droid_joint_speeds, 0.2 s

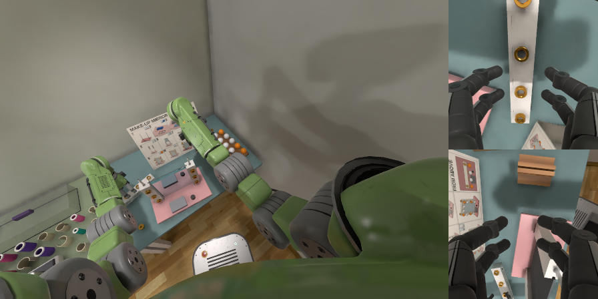R joints -24 21 53 31 126 131 -50, 589 -4 1039, 6 -10 -99, -91 -41 -2, 39, tips 19 -28 146, 18 27 147, -18 27 147, -18 -28 147. L joints 25 16 31 41 146 107 -24, 529 412 863, -1 0 -100, 82 58 -1, 56, tips 19 36 147, 18 -36 146, -18 -36 147, -18 35 147. Torso joints 827. Base. Camera 104 -18 1663, 55 -16 -82, -27 -96 0

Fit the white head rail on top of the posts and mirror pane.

[0.00, 0.00, 0.00, 0.00, 0.00, 0.00, 0.00, 0.69, 0.000, 0.000, 0.000, 0.000, 0.000, 0.000, 0.000, 0.000, 0.000, 0.000, 0.000, 0.000, -0.01, 0.03, -0.16, -0.02, 0.14, -0.24, 0.08, 0.56, 0.000, 0.000, 0.000, 0.000, 0.000, 0.000, 0.000, 0.000, 0.000, 0.000, 0.000, 0.000, 0.000, 0.000, 0.000, 0.00]
